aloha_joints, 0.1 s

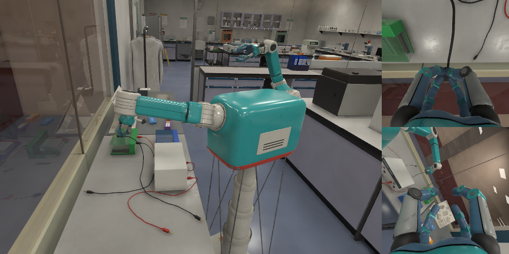R joints 71 52 0 115 114 -71 77, 341 -122 650, 13 97 -21, 95 -6 31, 39, tips 0 -27 123, 26 0 123, 0 26 123, -26 0 123. L joints 69 95 -78 106 81 -78 53, 419 541 233, 10 29 -95, -90 -37 -21, 7, tips 0 7 121, 8 0 122, 0 -13 123, -15 0 123. Torso joints 565. Base. Camera -755 794 813, 79 -46 -41, -48 -88 5
[1.203, 1.664, -1.358, 1.858, 1.412, -1.353, 0.933, 0.05, 0.000, 0.007, 0.121, 0.008, 0.000, 0.122, 0.000, -0.013, 0.123, -0.015, 0.000, 0.123, 1.231, 0.907, 0.000, 2.014, 1.989, -1.243, 1.342, 0.31, 0.000, -0.027, 0.123, 0.026, 0.000, 0.123, 0.000, 0.026, 0.123, -0.026, 0.000, 0.123, 0.565, 0.000, 0.000, 0.000]

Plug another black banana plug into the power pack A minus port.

[1.202, 1.667, -1.357, 1.860, 1.413, -1.350, 0.932, 0.00, 0.000, -0.005, 0.113, -0.012, 0.000, 0.107, 0.000, 0.013, 0.107, 0.008, 0.000, 0.108, 1.230, 0.906, -0.001, 2.013, 1.988, -1.243, 1.340, 0.32, 0.000, -0.027, 0.123, 0.027, 0.000, 0.123, 0.000, 0.027, 0.123, -0.027, 0.000, 0.123, 0.565, -0.045, -0.004, 0.056]
